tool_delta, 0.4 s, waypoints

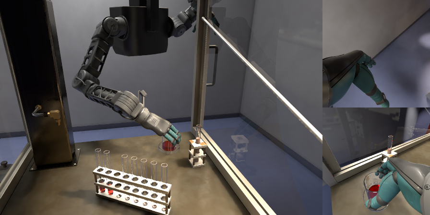R 32 440 815, 36 81 46, 78 1 -63, 75, tips 15 3 124, 21 93 126, 4 92 126, -12 86 123. L 233 57 1261, -9 99 -8, -100 -9 4, 96, tips 15 12 123, 21 -106 124, 4 -106 125, -13 -107 122. Camera 501, 0 36 93, 100 0 0

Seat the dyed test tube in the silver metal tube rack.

R500500499500500500501t500498500i500499500m500500499r500506500 L500500500
